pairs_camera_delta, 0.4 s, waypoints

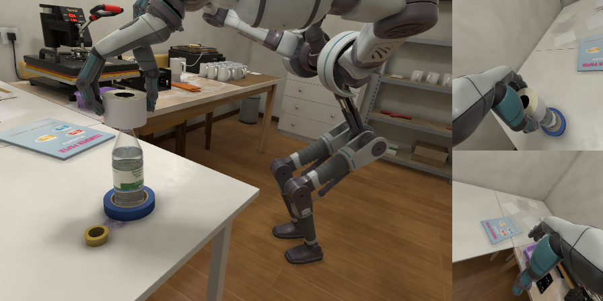R -233 -443 994, -10 91 41, -97 -1 -23, 119, tips 21 -14 152, 30 130 154, 6 130 155. L -201 -94 559, -10 91 40, 93 -6 37, 74, tips 22 -11 154, 30 -105 155, 6 -105 155. Camera 410, 10 -91 -41

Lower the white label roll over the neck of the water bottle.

R: position x=+0 y=+0 z=+0 | L: position x=-3 y=+27 z=+12 grip=-15 thumb thumb_x=+1 thumb_y=-18 thumb_z=-1 index index_x=+0 index_y=+12 index_z=-1 middle middle_x=+0 middle_y=+6 middle_z=-1
